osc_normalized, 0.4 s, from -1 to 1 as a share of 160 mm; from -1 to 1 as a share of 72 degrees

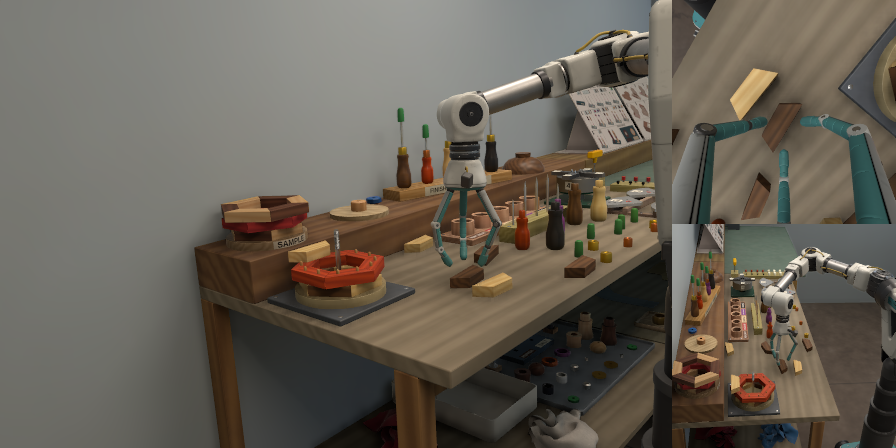R 459 -234 49, 0 5 -100, 100 0 0, 58, tips 0 -36 200, 31 18 200, -31 18 200. Base. Camera -87 832 403, 62 -75 -22, -78 -62 -7

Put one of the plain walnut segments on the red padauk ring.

[-0.003, 0.002, -0.026, 0.000, 0.000, 0.000, 0.33, 0.000, 0.000, 0.000, 0.000, 0.000, 0.000, 0.000, 0.000, 0.000, 0.000, 0.000, 0.000]
